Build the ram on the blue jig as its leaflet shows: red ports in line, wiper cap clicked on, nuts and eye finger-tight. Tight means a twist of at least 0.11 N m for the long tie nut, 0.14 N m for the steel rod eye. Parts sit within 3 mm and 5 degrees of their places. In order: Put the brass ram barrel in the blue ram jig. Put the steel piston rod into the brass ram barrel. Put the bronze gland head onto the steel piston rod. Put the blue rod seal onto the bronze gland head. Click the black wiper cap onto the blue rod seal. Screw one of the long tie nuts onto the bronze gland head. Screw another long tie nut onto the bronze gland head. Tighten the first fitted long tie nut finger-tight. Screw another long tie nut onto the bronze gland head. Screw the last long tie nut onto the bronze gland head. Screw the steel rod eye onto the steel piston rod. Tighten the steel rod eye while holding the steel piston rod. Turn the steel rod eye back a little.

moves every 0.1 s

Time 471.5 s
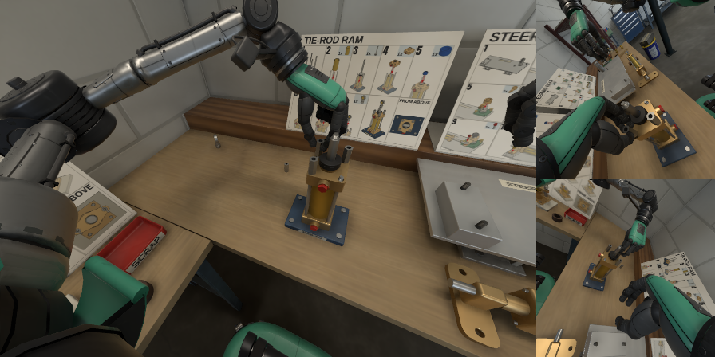C544 R580532291500600500428500569026t514526624i524567625m506567625r490540566l479539559e623523207 L524551324505600497407505537006t515464624i524443626m505443626r490457556l478458551e422524313 E524536

L499500500495488500500t500501500i500499500m500499500
L499500501491472499500t500501500i500498500m500498500e483496492
L498500501487458499500t500502500i500497500m500498500
L498499501485450498500t500505500i500494500m500494500r500501501l500501501
L498499501484448498500t500504500i499495499r500502504
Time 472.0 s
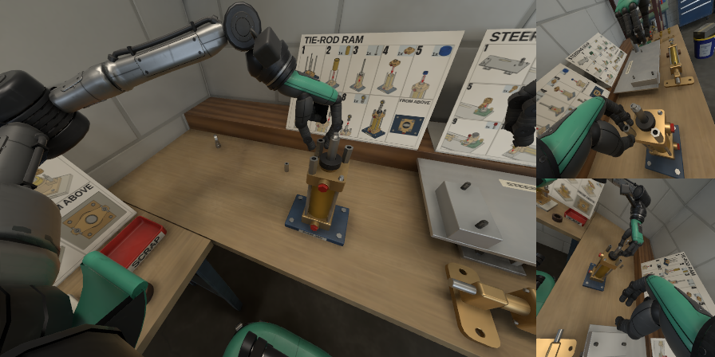C544 R580532291500600500428500569026t514526624i524567625m506567625r490540566l479539559e623523207 L523551324510598485401508485013t515467624i525439626m505440626r490457556l478459551e414522309 E524536

L498499500484447498500t500502500i499497499m501497500l501502505e485489489
L499499499486448498500i499500500r500501507l501501504
L499499498490448498500
L499500496494448498500r500500504l500500502
L500500496497447499500t500498500i500502500m500502500r500500503l500501504e523478508
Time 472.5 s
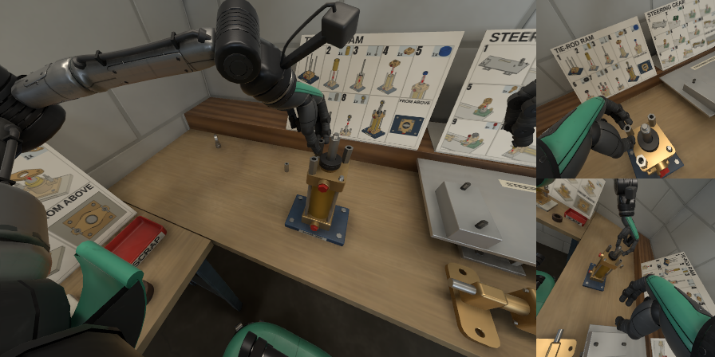C544 R580532291500600500428500569026t514526624i524567625m506567625r490540566l479539559e623523207 L523551324532594486462500408018t515469624i524437626m506437626r490459565l478460557e411517306 E524536

L501499497499455500500t500495500i500506500m500506500e530476510
L501499498500467501500i500506500
L500500500501492501500t500495500i500506500
L500500501500518501500t500498500i500502499m500500499
L499500502500538501500t500494498i499504498m500505497r500500499
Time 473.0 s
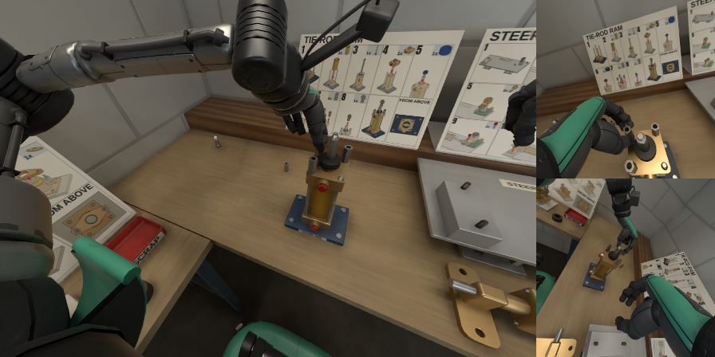C544 R580532291500600500428500569026t514526624i524567625m506567625r490540566l479539559e623523207 L524551324534594492479500402009t515465625i524442626m506440626r490460566l478461559e417512308 E524536

L499500502500547501500t501487495i499506497m499508496r500500497l501499498e474518490
L500500503501550500500t501481492i498510496m499511495
L501500503500550499500t501482493i498511496m499512495r500500497l501499497
L501499504500550499500i498510497r500500497
L502499504500554500500i498509497r500500497l500500498e524526518
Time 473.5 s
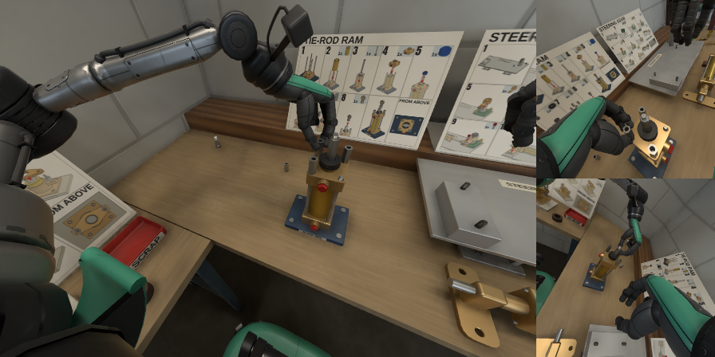C544 R580532291500600500428500569026t514526624i524567625m506567625r490540566l479539559e623523207 L524551324515594470412499453006t516463624i524444625m506441625r490460562l479460556e412520308 E524536

L503499503500557500500r500500497l500500498e541525524
L504500502499559499500
L504499501500559499500t500483493r500500497l500499498
L503499501500550499500
L503499500500537500500t499486495i498507498m500508497
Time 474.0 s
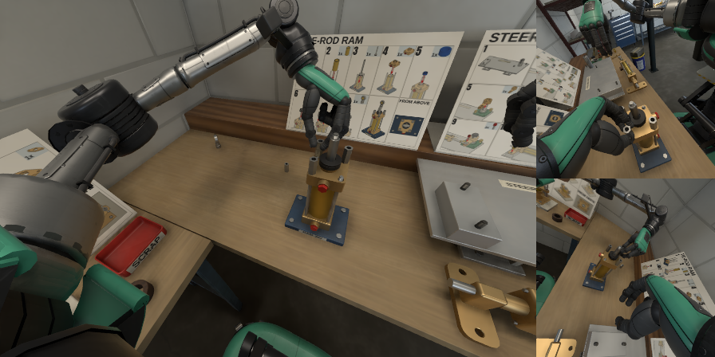C544 R580532291500600500428500569026t514526624i524567625m506567625r490540566l479539559e623523207 L524551324485594469410500544006t516464624i524444625m506441625r490460558l479459553e436529318 E524536

L502499500500521500500t500494498i499503499m500503499r500500501
Lt500501500i500499500m500499500l500501501
L500499501499490500500e490497499
L498499501499473501500t500501500i500498500m500498500
L496499501499457500500t500501500i500498500m500497500
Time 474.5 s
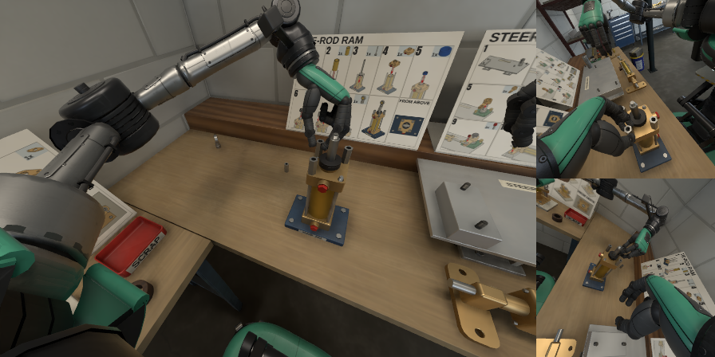C544 R580532291500600500428500569026t514526624i524567625m506567625r490540566l479539559e623523207 L524551325488594467405499532011t517466624i524441626m506439626r490460559l478460554e437528318 E524536

L495499499500447500500t500502500i500497500m500497500e442496483
L495499498500444499500e445490479
L496499497500445499500t500501500i500499499e453489478
L497500497499447499500e466488481
L498499496499448499500t499500500i500499500r500500502l500500502
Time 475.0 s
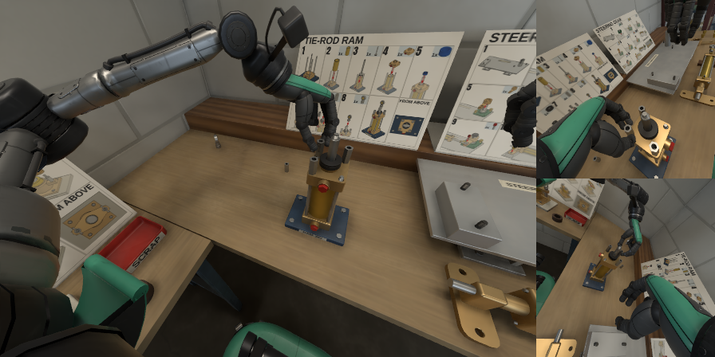C544 R580532291500600500428500569026t514526624i524567625m506567625r490540566l479539559e623523207 L523551324520594472419499441015t517468624i524438625m506437626r490460559l478460554e413524309 E524536

L499499496500448499500t499501500r500501503l501501504
L500499496500447500500t499501500
L500499496500448500500t499498500i499503500m500503500r500500505l500500504
L500499497500456500500t499496500i499505500m500506500e531482512
L501499499500467500500i500506500
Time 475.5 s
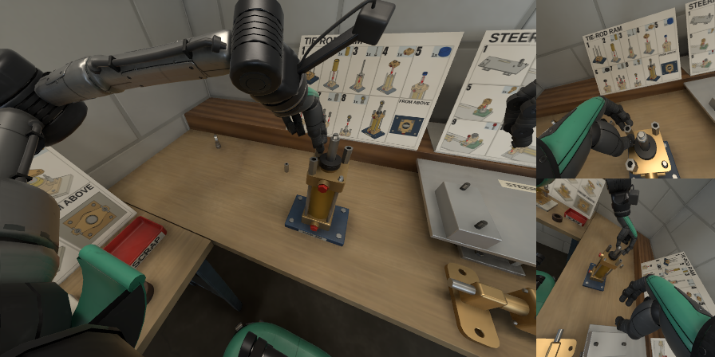C544 R580532292500600500428500569026t514526624i524567625m506567625r490540566l479539559e623523207 L523551324536593497490501401011t515466624i524440626m506440626r491460566l478461560e417517310 E524536

L500500499499481501500t500496500i500500499m500501499
L500501499499494501500t500498499i500502499m500503498
L499500500500512501500t501490497i499505498m500507497r500499498l501500498
L499500502500528501500t502487496i498508498m500509497r500500497e476511492
L499500503500541501500t502487496m499509497l501500497
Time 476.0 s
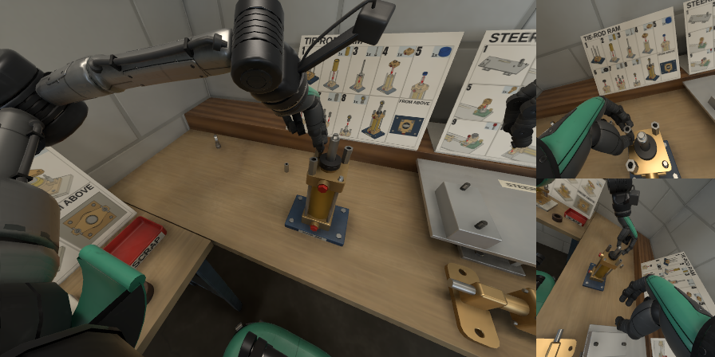C544 R580532291500600500428500569026t514526624i524567625m506567625r490540566l479539559e623523207 L524551324534594491476500403008t516464624i523442625m507441626r491460564l479461558e417517310 E524536

L500500503500549501500t501484494i498508497m499510495r499500497
L501500503501552500500t501482493i499509497m499511495l500500498
L501500503501552499500r500500497l500500498e497511500
L502500503500553499500r500500497l500500498e512514509
L503500503500556500500l500499498
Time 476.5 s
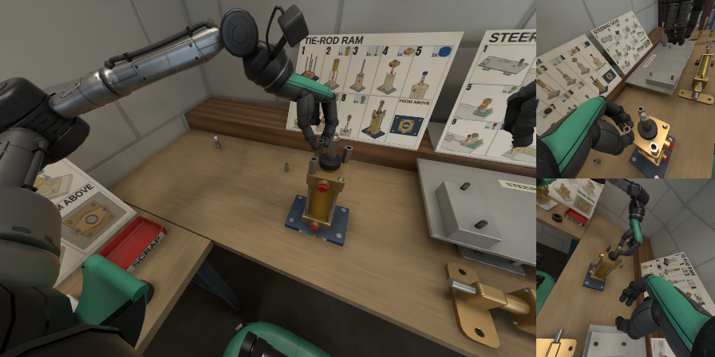C544 R580532291500600501428500569026t514526624i524567625m506567625r490540566l479539559e623523207 L524551324513594469409499459006t516463624i524443625m506441626r490460560l479460555e413524309 E524536

L503500503500558500500t500483493r500499497l500499498
L504500502500560500500
L504500501499557500500t500489496i499505498m500507497r500500499
L504499500499546500500t500497499i500501499m500502499r500501501l500500501
L503499500500532500500t500501500i500499500m500499500
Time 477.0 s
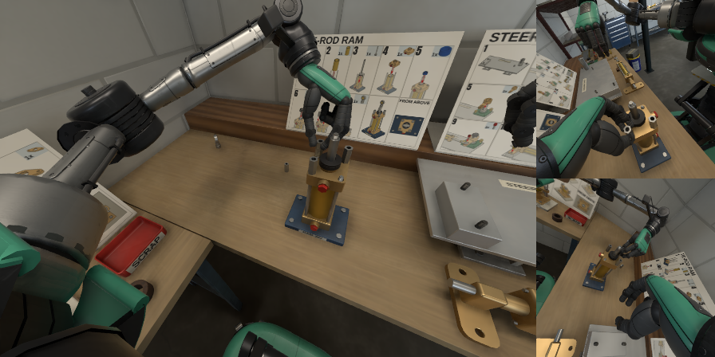C544 R580532291500600500428500569026t514526624i524567625m506567625r490540566l479539559e623523207 L524551324483594470412500548009t517465624i525442625m506441625r490460558l478459553e438529318 E524536

L501499500500516500500t500501500i500499500m500498500r500500501
Lt499501500i500498500m500497500
L500500499500501500500t499501500i500498500m500497500
L500500499t499502500
L500500500500494500500t500501500
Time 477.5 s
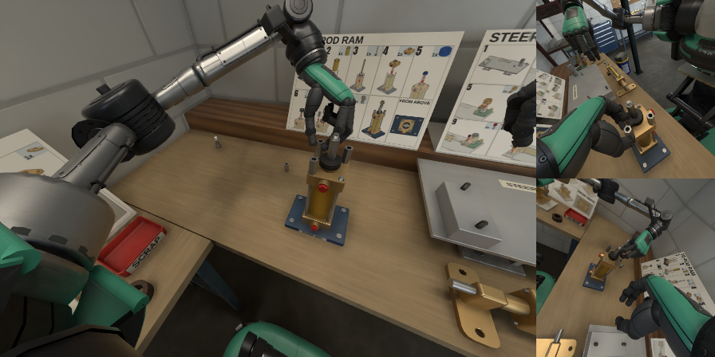C544 R580532291500600500428500569026t514526624i524567625m506567625r490540566l479539559e623523207 L524551324481594471416500555014t516468624i525439625m506438625r490460559l478459554e444529319 E524536

L498500500500474500500i500499500m500499500r500500501l500501501e467499495
L496500500500453500500i499499500r500500502l501501502
L493499500500442500500
L494499498499440499500t499500500i500499500r500500502l500500502
L496499497499443498500t499501500r500500502l500500502e452490478
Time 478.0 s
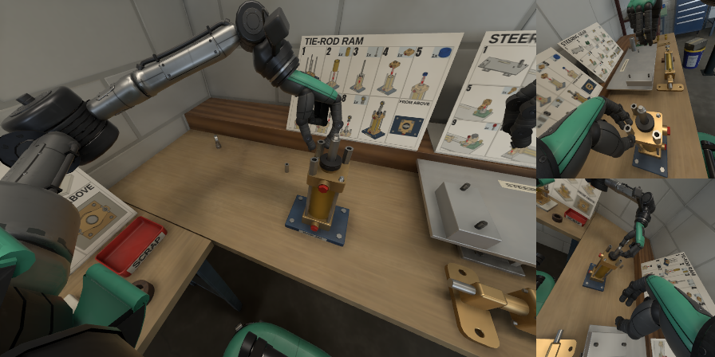C544 R580532292500600500428500569026t514526624i524567625m506567625r490540566l479539559e623523207 L524551324508594466404499473016t516468624i524438625m506437626r490460562l478460556e421529313 E524536

L498500497500446499500r500500502e465485481
L498500497500448499500r500500502l500500501
L499499496500449499500r500500502l500500501
L499499496499449500500t500496500i499505500m500505500r500500503l501501502
L500499497499448500500
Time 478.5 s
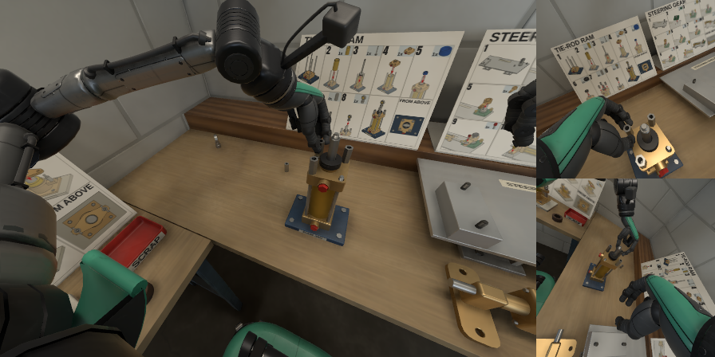C544 R580532291500600500428500569026t514526624i524567625m506567625r490540566l479539559e623523207 L523551324532594486462500408013t515467624i524439626m506439626r490460565l479461559e412522308 E524536

L500499498500454500500t500496500i499500500m500501500e532481513
L500500498500467500500t500496500m500499499
L500500499500488501500t500497499i500504499m500504498
L499500501500512501500t502486495i499510497m500509496r500499498l500499498
L499500503500533501500t503477490i498514495m499514494r500500497l500500497
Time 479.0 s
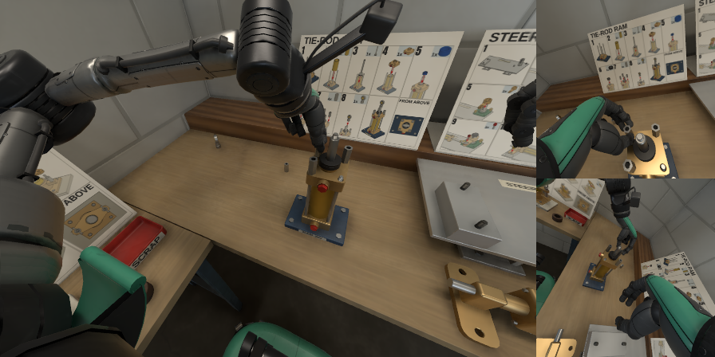C544 R580532291500600500428500569026t514526624i524567625m506567625r490540566l479539559e623523207 L523551324535594495485500401008t515464624i524442625m506440625r490460565l479461558e419518311 E524536

L500500503500546501500t503474488i498514495m499514494l501500497
L500500503501552501500r500500497l501500497e478514490
L501500503501553500500r500500497
L502500504500552499500t503476489m500515493r500500497l500500498
L503500504500553499500r499500497l500500498
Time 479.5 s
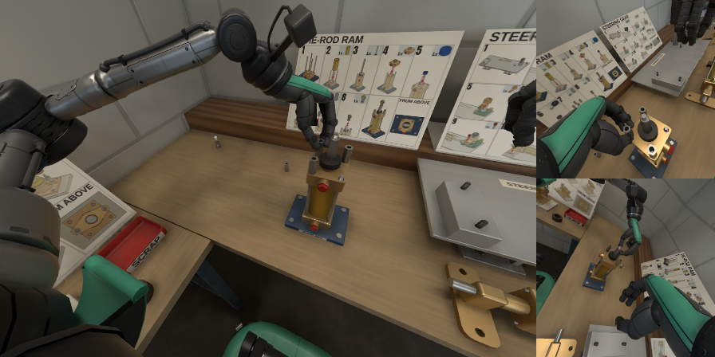C544 R580532291500600500428500569026t514526624i524567625m506567625r490540566l479539559e623523207 L523551324517594470414499450006t515463623i525444625m506441625r491460560l479461554e412525308 E524536

L503499503500555499500
L504499502500557500500i496511495r500499497l500499498
L505499501500559500500
L504499500499552500500
L503499500499540500500t503477490i498511496m499514493l500499499
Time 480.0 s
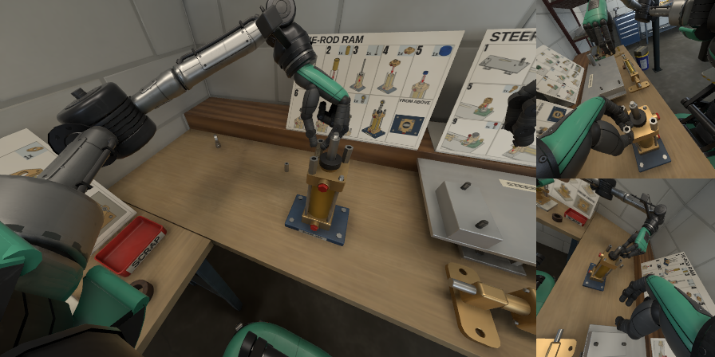C544 R580532291500600500428500569026t514526624i524567625m506567625r490540566l479539559e623523207 L524551324486594468408500540006t515463623i523443625m507441625r491459557l479460552e435530318 E524536

L502499500500526500500t501488496i499505498m499507497
L502499500500513500500t500499500i500499500m500499500l500500501
L500499500500496500500t500501500l500501501e495497499
L499499500500478500500t500501500i500499500m500498500e473498496
L497499500500462500500t500501499i500498500m500498500
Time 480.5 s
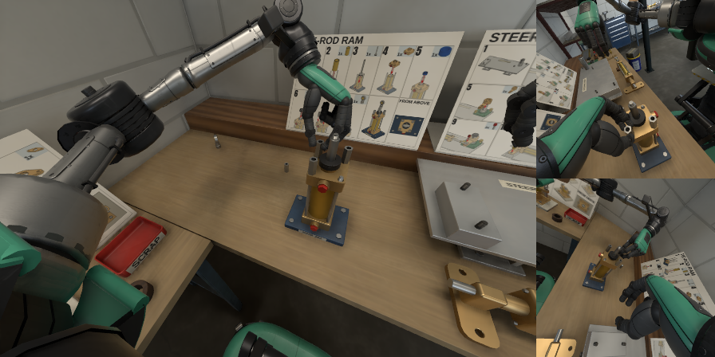C544 R580532292500600500428500569026t514526624i524567625m506567625r490540566l479539559e623523207 L524551324487594468407499536011t515466624i524441625m506439625r491459557l478460552e438529318 E524536

L496500500499450500500t500501500i500498500m500497500
L495499499499444499500t500501500m500498500e442493480
L496499498500443499500t500501500i500499500
L497499497500444499500
L498499496500447499500
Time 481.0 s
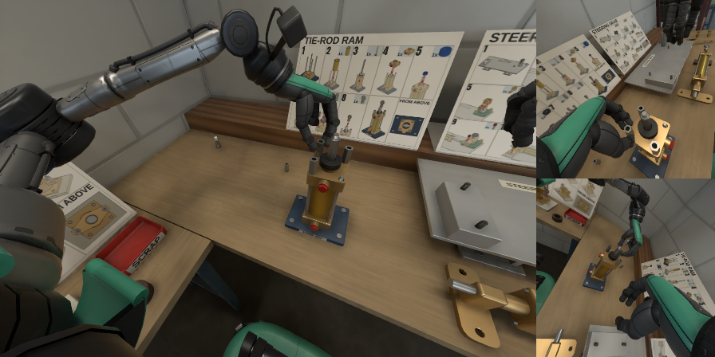C544 R580532291500600500428500569026t514526624i524567625m506567625r490540566l479539559e623523207 L524551324519594471417500444015t515467624i524438625m506437625r491459557l478460552e414526310 E524536

L498499496499448499500t500501500r500502503l501501503
L499500496499447500500i500499500r500501506
L499500497499447500500t500500501i500502500m500502500r499500508l500501507e522482509
L500499498500454500500t500497501i500501500m500505500l500500505
L501499498500464500500m500505500
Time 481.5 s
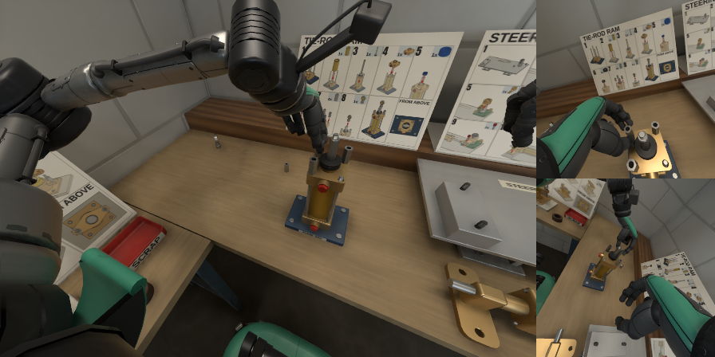C544 R580532292500600500428500569026t514526624i524567625m506567625r490540566l479539559e623523207 L523551324536593496488500401012t515467625i524439625m506440626r490460565l479461559e417519310 E524536

L501500498500478501500t500495500i500499500m500505500
Lt500494500m500501500
L499501501500508502500t500497499i500501500m500503499e493499497
L499501502500525501500t501487495i499507498m499508496r500499499l500500499
L499500503500540501500t502480491i498510496m499512494r500500497l501500497
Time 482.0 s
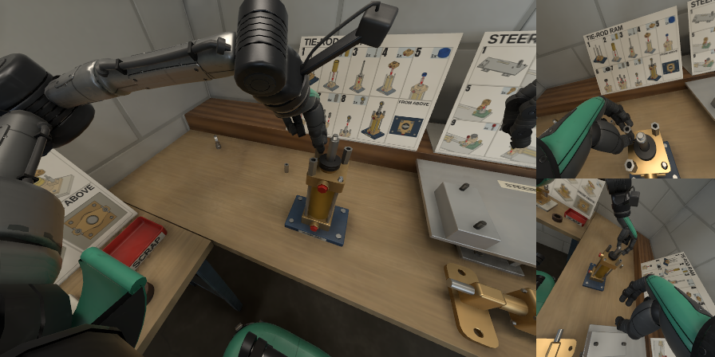C544 R580532292500600501428500569026t514526624i524567625m506567625r490540566l479539559e623523207 L524551324534594493479500402008t516463624i524441625m506440626r490460565l478461559e419518311 E524536

L500501503500549500500t502476489i498510496m499513493
L500500504500552500500t501475489i498510496m499515493r500500497l501499497
L501500504500552500500t501474489i498510497m499516493r500500497
L502500504500552500500t501475489l500500498
L502500504500554499500r500499497l500500498
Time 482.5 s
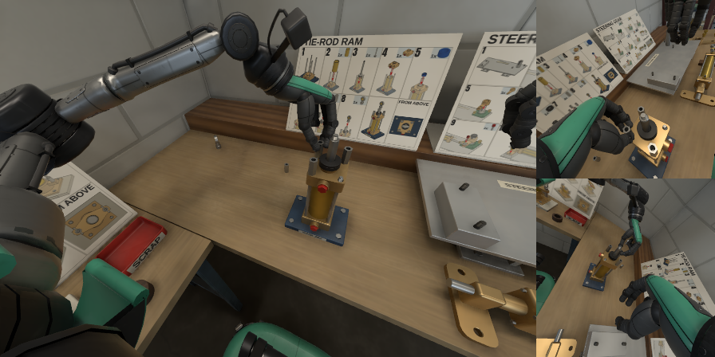C544 R580532292500600501428500569026t514526624i524567625m506567625r490540566l479539559e623523207 L524552324514594469410499456006t516462624i523443625m504441625r490460561l479460555e413526310 E524536

L503500503500556499500
L504500503500558500500t501474488i499510496r500499497l500499498
L505500502500558500500
L504500501499548500500e556500514
L503499500499535500500t499480492i498507497m501511495r500499499l500499499
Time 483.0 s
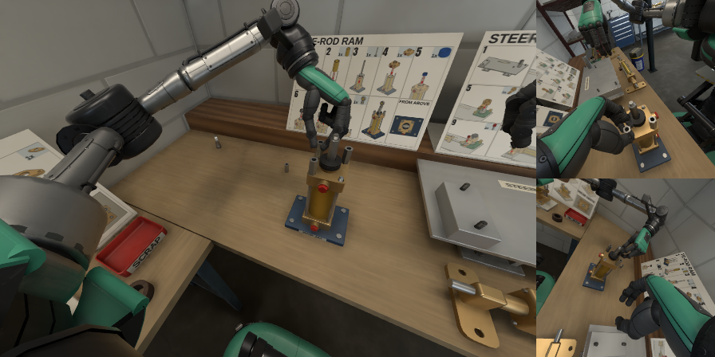C544 R580532292500600500428500569026t514526624i524567625m506567625r490540566l479539559e623523207 L524551324486594468408500539005t517463624i524443624m504442625r490459557l478459552e437530318 E524536

L502499500500520500500t499493498i499502500m501503499r500499500l501500500
L501499500500507500500t500501500i500499500m500499500r500500501l500500501
L500500500500488500500i500499500m499498500
L499500501500471500500t500501500i500498500m499498500
L496500501500456500500t499501499i500497500m499497500e448499489
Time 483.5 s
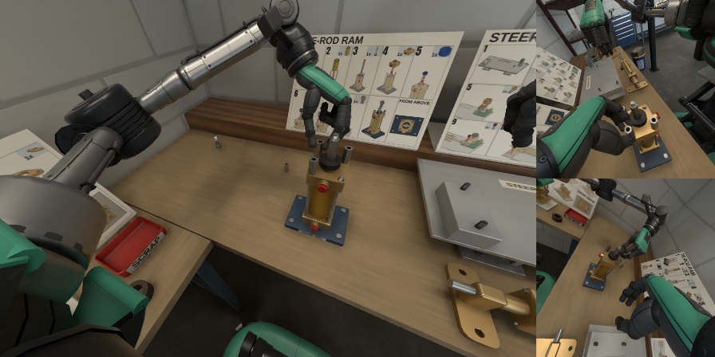C544 R580532291500600500428500569026t514526624i524567625m506567625r490540566l479539559e623523207 L524551325489594468405500530012t517466625i524440625m504439626r490459558l478459553e437530318 E524536

L495499499499447500500t499501499i500497500e442493483
L495499498499443499500
L496498497500444499500t500501500
L497500496500446499500t500502500m501499500r500500502l501501502
L498499496499447499500t499502500m502499499r500500504l501502503
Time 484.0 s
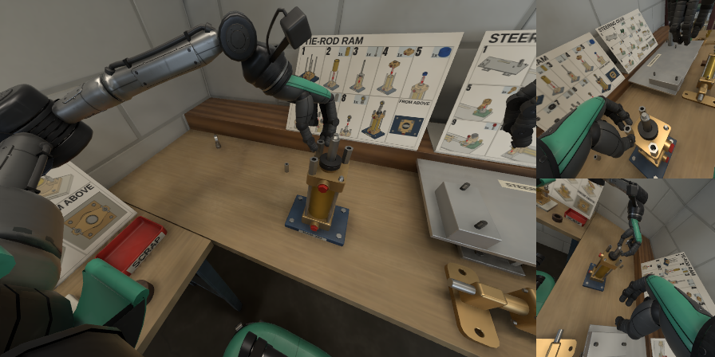C544 R580532292500600500428500569026t514526624i524567625m506567625r490540566l479539559e623523207 L523551324521594473421500439016t516468624i524438625m504437626r490459560l478460554e413526309 E524536

L499500497499448499500m502500500l500501502
L500499497499447500500r500500503l500500502e511483505
L500500497500449500500t499498500i500503500m501503500r500501504l500500504
L500499497500458500500t500497501m501505500r500501504
L501499498500470501500i500504501m500505500
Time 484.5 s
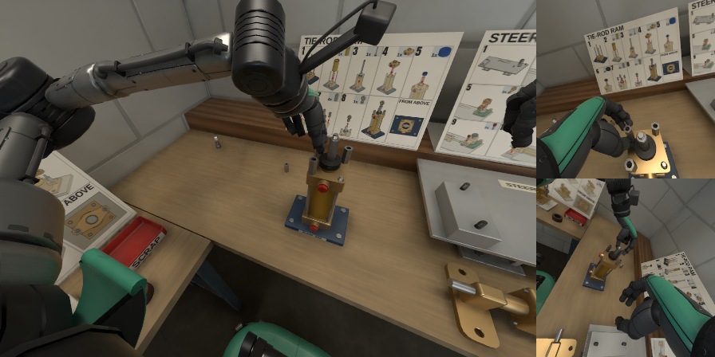C544 R580532292500600500428500569026t514526624i524567625m506567625r490540566l479539559e623523207 L523551324536593497491500400013t515467624i524439625m507439626r490460566l478461559e418519311 E524536

L500500499500483501500t500496500i500499500m500500499
L500500500500497501500t500495500m500500499
L499500501500515501500t500498499i500502499m500503499e486502494
L499500502500531501500t501489496i499508498m499509497r500500498l501500499
L499500503500544501500t502479491i498513496m499513494r500500497l501500497
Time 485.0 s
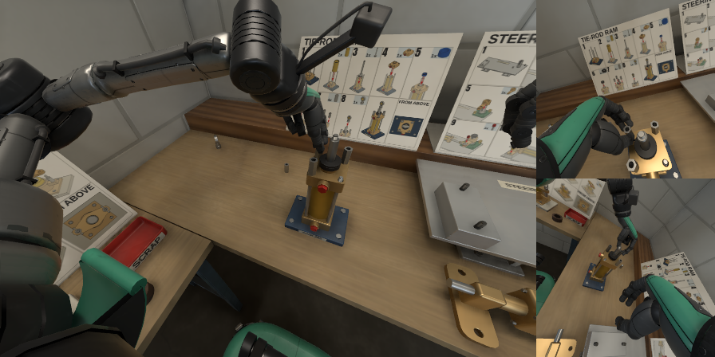C544 R580532292500600500428500569026t514526624i524567625m506567625r490540566l479539559e623523207 L524551324533594491473500404008t516464624i524442625m506440625r490460565l479461559e417519310 E524536

L500501503500551501500t502473488i497514495m499515493r500500497
L501500504500553500500r500500497l501500497
L501500504500553499500r500500497
L502500504500553499500m500515493r500500497l500500498
L502500504500555500500r500500497l500500498e532518518
